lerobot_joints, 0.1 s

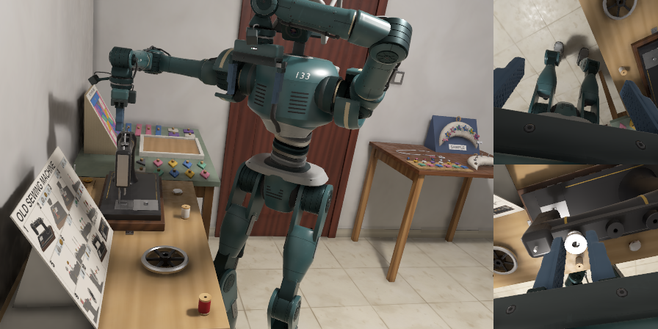R joints 71 88 -65 114 -89 95 -102, 361 -425 292, 1 0 -100, -78 -62 0, 25. L joints 127 20 -97 88 -56 97 -111, 415 44 486, 0 0 -100, 0 -100 0, 110. Torso joints 447. Base. Camera 1323 478 641, -86 -40 -32, -46 88 13
{"right_j1.pos": 71.2, "right_j2.pos": 87.6, "right_j3.pos": -65.4, "right_j4.pos": 113.8, "right_j5.pos": -88.8, "right_j6.pos": 95.4, "right_j7.pos": -102.2, "right_grip.pos": 22, "left_j1.pos": 126.7, "left_j2.pos": 19.6, "left_j3.pos": -97.1, "left_j4.pos": 88.5, "left_j5.pos": -55.7, "left_j6.pos": 96.6, "left_j7.pos": -111.3, "left_grip.pos": 100, "t1.pos": 447.0, "forward.pos": 0.0, "left.pos": 0.0, "turn_left.pos": 0.0}

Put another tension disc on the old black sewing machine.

{"right_j1.pos": 71.0, "right_j2.pos": 87.4, "right_j3.pos": -65.2, "right_j4.pos": 116.4, "right_j5.pos": -88.5, "right_j6.pos": 95.4, "right_j7.pos": -100.9, "right_grip.pos": 12, "left_j1.pos": 126.7, "left_j2.pos": 19.6, "left_j3.pos": -97.1, "left_j4.pos": 88.4, "left_j5.pos": -55.7, "left_j6.pos": 96.6, "left_j7.pos": -111.3, "left_grip.pos": 100, "t1.pos": 447.0, "forward.pos": 0.2, "left.pos": 0.1, "turn_left.pos": 0.0}
